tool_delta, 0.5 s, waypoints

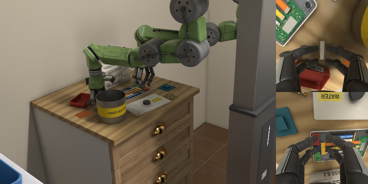R -11 687 1611, -5 100 -5, -76 -7 -64, 18, tips 18 -17 146, 18 17 146, -18 17 147, -18 -17 146. L -228 721 1472, 0 100 1, -6 1 -100, 16, tips 18 16 131, 18 -16 130, -18 -16 130, -18 16 130. Base. Camera 1628, -2 41 91, 100 6 0

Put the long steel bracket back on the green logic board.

R500500500500500500501t500500500i500501500m500500500r500500500 L500501518499500499499t500500500i500500500m500500500r500500500 B500500500
